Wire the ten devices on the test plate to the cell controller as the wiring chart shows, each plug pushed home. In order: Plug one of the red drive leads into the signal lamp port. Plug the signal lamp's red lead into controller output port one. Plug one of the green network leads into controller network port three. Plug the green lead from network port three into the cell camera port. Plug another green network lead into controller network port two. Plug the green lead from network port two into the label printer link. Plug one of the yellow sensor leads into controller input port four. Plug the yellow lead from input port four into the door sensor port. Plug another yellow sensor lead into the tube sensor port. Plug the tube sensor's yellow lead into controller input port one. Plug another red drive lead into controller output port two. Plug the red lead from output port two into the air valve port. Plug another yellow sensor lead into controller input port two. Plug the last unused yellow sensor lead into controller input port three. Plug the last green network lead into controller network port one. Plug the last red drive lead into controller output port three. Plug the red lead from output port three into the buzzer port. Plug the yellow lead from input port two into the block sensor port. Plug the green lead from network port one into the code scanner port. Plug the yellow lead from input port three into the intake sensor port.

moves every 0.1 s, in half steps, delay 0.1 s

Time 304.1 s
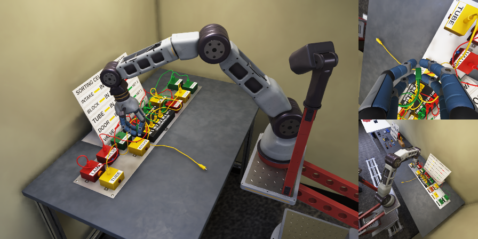C536 R452687491525597498403525499004t519490647i518510647m482513647r482488647e526599490

R433510546546526509500
R431510546546526507500m500480492
R433512546546524507500
R435516544544522507500m500479491r500521491
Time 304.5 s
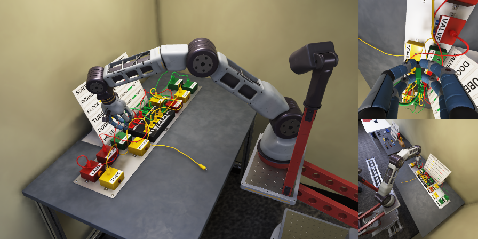C536 R437688502522594526404516525004t519490647i518510647m482513647r482488647e515611487

R447526537536520506500r500521490
R462542528528514506500
R479548517518508503500m500478490r500522490
R489550507
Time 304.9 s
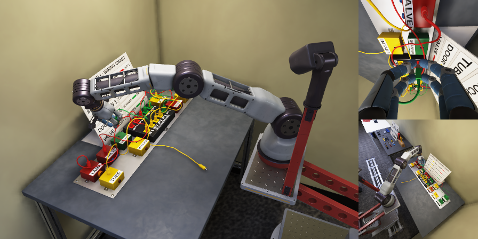C536 R425693511523586546409502542004t519490647i518510647m482513647r482488647e504630485

R496540502502500500500r500522489
R500526500502500500500m500477489
R500512500r500523489
R500504500
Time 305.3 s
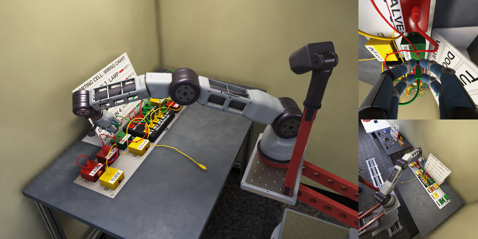C536 R424701512524584549410500543004t519490647i518510647m482513647r482488647e502635484

hold
Rm500476488r500524488
R500502500
R500510500m500475488
R502518500498500498500
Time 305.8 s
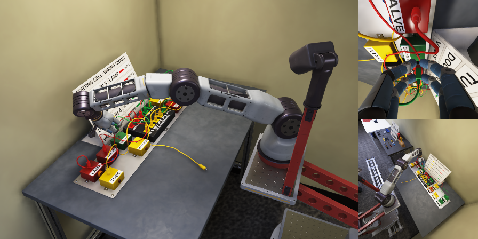C536 R424702512524584549410500543004t519490647i518510647m482512647r482488647e502635484

R502528502m500475487r500525487
R502534502
R500530500m500474487
R500522500
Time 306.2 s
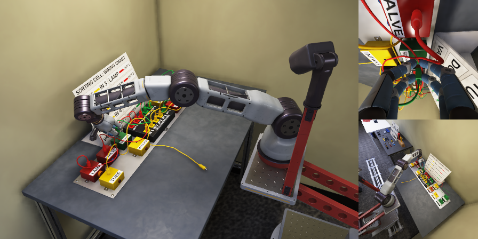C536 R424708512525584549410501543004t519490647i518510647m482512647r482488647e501637484

R500518500r500526487
R500514500m500473486r500526486
R500510500
R500508500498498500500r500527486
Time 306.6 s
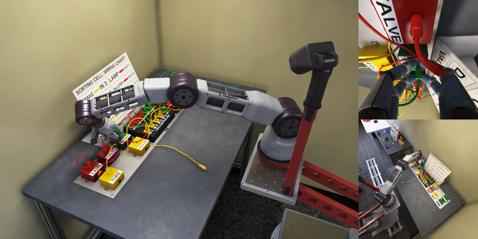C536 R424712512525584549410501543004t519490647i518510647m482512647r482488647e501639484

hold
R500506500500500500500t499499500r500527486
Rt499499499m500472485
hold
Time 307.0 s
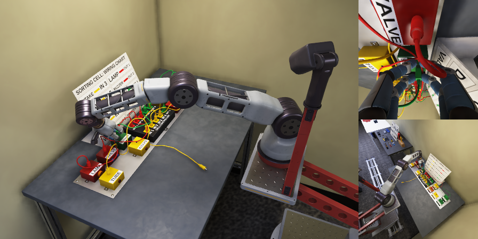C536 R424712512524584549410501543004t519490647i518510647m482512647r482488647e501639484

hold
R502502500488500505500m500471485r500528485
R502500500475500510500
R502496504467500516500t501499501m500471484
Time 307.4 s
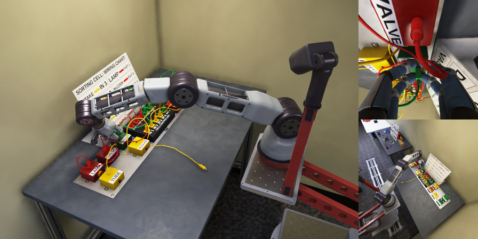C536 R424713511523586546410501543004t518490646i518510647m482512647r482488647e501637485

R502496502463502518500t501500501
R502498502467502516500m500470484r500529485
R500504502475500510500r500529484
R500510500486500505500
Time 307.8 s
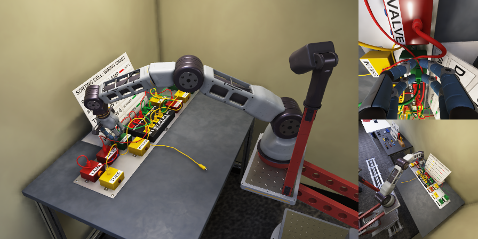C536 R424712512512596524410501543005t519489647i518510647m482512647r482488647e507625492

R500516498494500502500
R500520498m500469483r500530484
R500522498
R500524498
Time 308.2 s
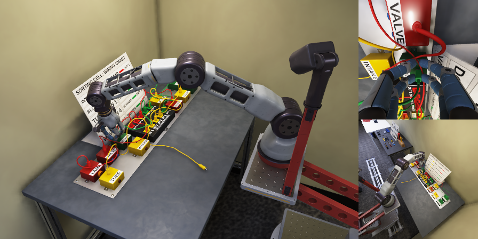C536 R424712511510598519410501543004t519489647i518510647m482512647r482488646e508624494

R500520498
Rm500469483
Rr500531484
Rm500468483
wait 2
R502510500r500532483
R502500500t500502500i500498500m500482493r500518493
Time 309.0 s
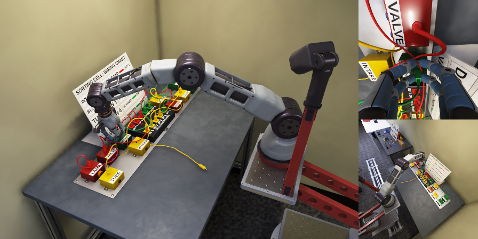C536 R424713511510598519410501543004t519490647i518510647m482512646r482488647e507625494

R502500500t500505500i500494500m500495499r500506499
Rt500505500m500498499r500502499
Rt500506500i500494500m500498499r500501499
Rt500497499i500503499m500495499r500504499
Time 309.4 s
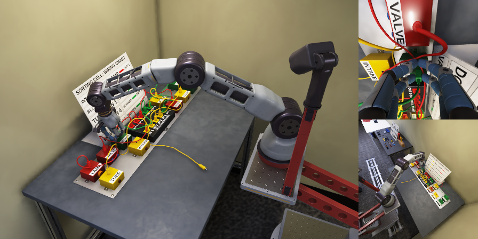C536 R424713511510598518410501543000t519493647i518507648m482514647r482487647e508624494

Rt500493499i500507499m500498499r500501499
Rt500489499i500510499m500502499r500497499
Rt500489500i500511500m500505498r500493499
Rt500493500m500506499r500492499
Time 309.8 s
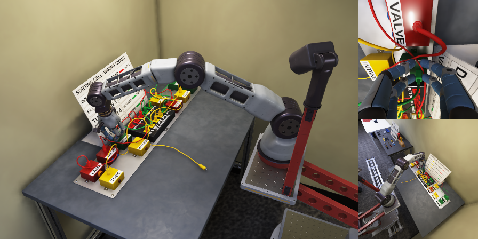C536 R424713511510598518410501543012t519485646i518513647m482515647r482486646e508624494

Rm500506499r500495500
Rm500503500
Rm500501501r500500501
hold
Rm500499501
hold
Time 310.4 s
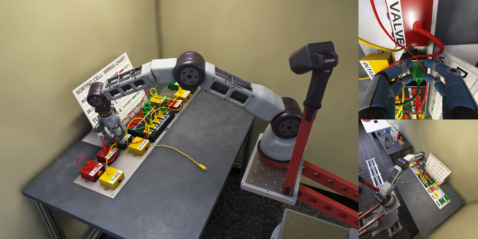C536 R424713511510598518410502543023t519481646i518519647m482520647r482480647e508624494

R500498500
R500490500
R500480500
R500462500
R502444500498500500500
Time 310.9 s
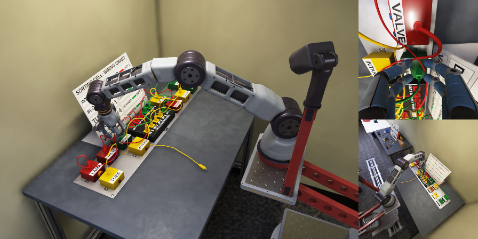C536 R424710511510598518410502543023t519480646i518519647m482519647r482480647e508623494

R512434497494496500500
R525436492490492499500
R547446483482486497500
R570462477472480494500t500501500i500498500m500498500r500502500
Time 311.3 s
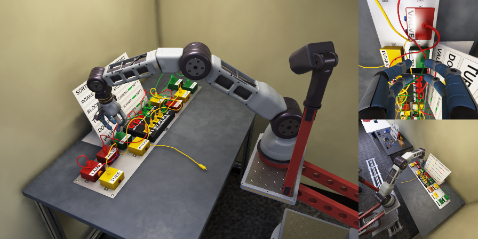C536 R428696510509599513408504538023t519480646i518519647m482519647r482480647e513616495

R588474470464474492500t500502500i500496499m500496499r500504499
R599482464458470491500t500507498i500489496m500489496r500511496
R603486465456470491500t499500500i500499500m500499500r500501500
R603488465456470491500t500500501i500502501m500502501
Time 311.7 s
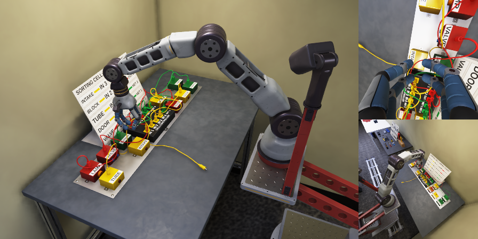C536 R448691502514598488403516516013t519484646i518513645m482513645r482486645e525600497

R601496465456470491500
R598504466456470491500
R598514468456468491500
R596524468456468491500
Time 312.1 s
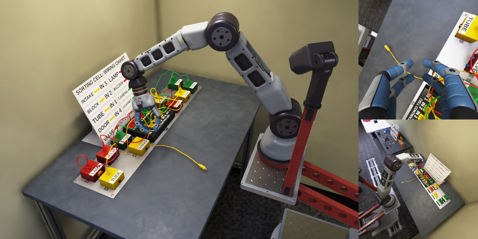C536 R470690494525589463403522487018t519483647i518517647m482517647r482483647e535592500

R596532468456468491500
R594536468456468491500
R594538470456470491500
R592538470456470491500
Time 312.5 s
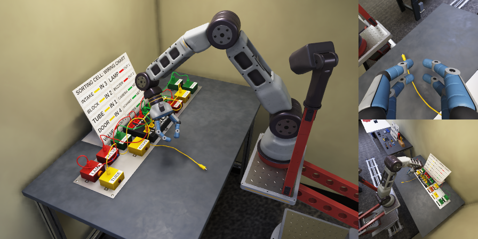C536 R491697486541573444411518458018t519483647i518517647m482517647r482483647e537591503

R590538470458468491500
R588540470460468491500
R576544475464474492500
R559546480472480494500
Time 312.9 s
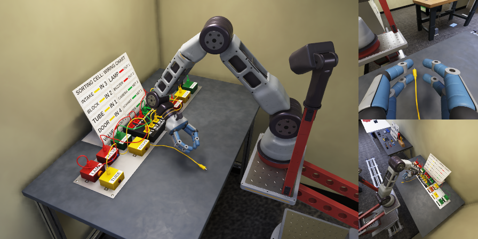C536 R511705480558551437424506435018t519483647i518517647m482517647r482483647e531596505

R537546486482486497500
R520542493492492497500
R508532499
R502520500500500500500
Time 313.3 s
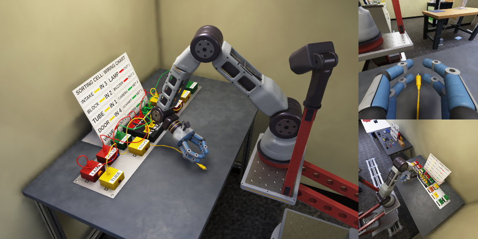C536 R519714477565542436430500429018t519483647i518517647m482517647r482483647e523605506

R500510500
hold
R500500500
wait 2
R500506500
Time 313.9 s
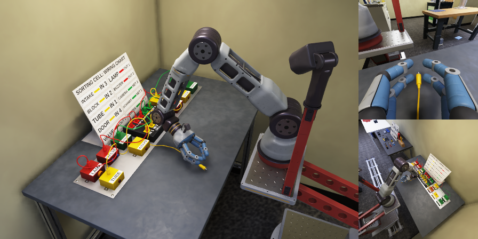C536 R519716477565542436430500429018t519483647i518517647m482517647r482483647e521607507

R498512500500498500500
R498520500
R500524498
R500524498
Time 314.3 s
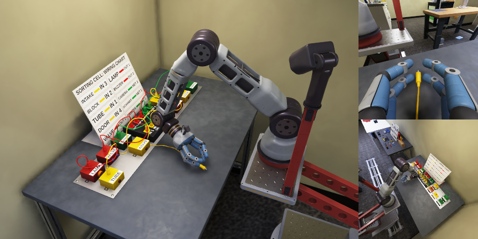C536 R518719477565542437430500428018t519483647i518517647m482517647r482483647e520608507

R500520500
R500516500
R500512500
hold
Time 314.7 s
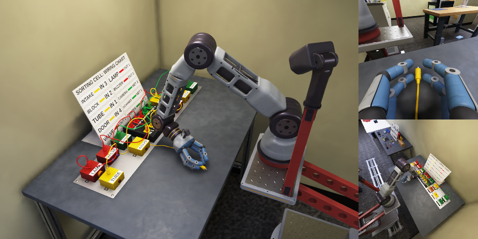C536 R518723477565542437430500428018t519483647i518517647m482517647r482483647e517612507

hold
Rt500503500i500498500m500498500r500502500
Rt500506500i500495500m500495500r500505500
Rt500506500
Rt500506500i500495500m500494500r500506500
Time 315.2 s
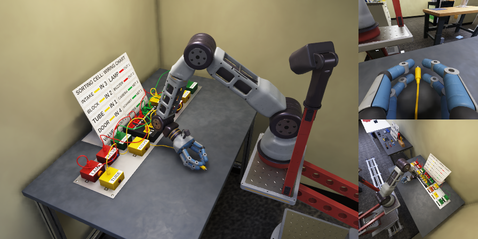C536 R518723477565542437430500428012t519487647i518515647m482516647r482485647e517612507

Rt500506500i500495500m500494500r500506500
Rt500506500i500495500m500499500r500501500
Rt500505500i500495500m500499499
Ri500494500r500500499
